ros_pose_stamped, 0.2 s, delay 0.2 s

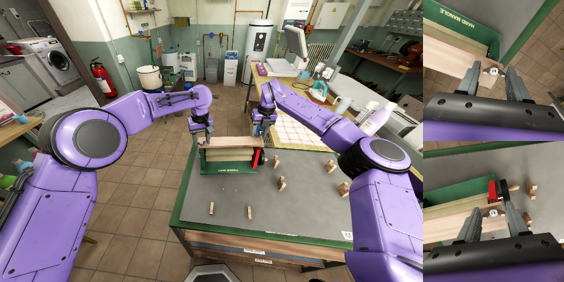R 626 -259 1061, 0 0 -100, -9 -100 0, 46. L 589 11 1062, 0 0 -100, -22 98 0, 46. Base. Camera 133 -5 1500, 72 -4 -69, -6 -100 0
right_pose: {position: {x: 0.6259, y: -0.2589, z: 1.0611}, orientation: {x: -0.999, y: 0.047, z: 0.000, w: 0.002}}
right_gripper: {position: 0.0455}
left_pose: {position: {x: 0.5888, y: 0.0112, z: 1.0625}, orientation: {x: 0.108, y: -0.994, z: -0.002, w: 0.000}}
left_gripper: {position: 0.0465}
base: {forward: 0.0000, left: 0.0000, turn_left: 0.000}

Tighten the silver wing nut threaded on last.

right_pose: {position: {x: 0.6257, y: -0.2583, z: 1.0610}, orientation: {x: -0.997, y: 0.076, z: 0.000, w: 0.001}}
right_gripper: {position: 0.0295}
left_pose: {position: {x: 0.5888, y: 0.0111, z: 1.0623}, orientation: {x: 0.081, y: -0.997, z: -0.001, w: 0.001}}
left_gripper: {position: 0.0305}
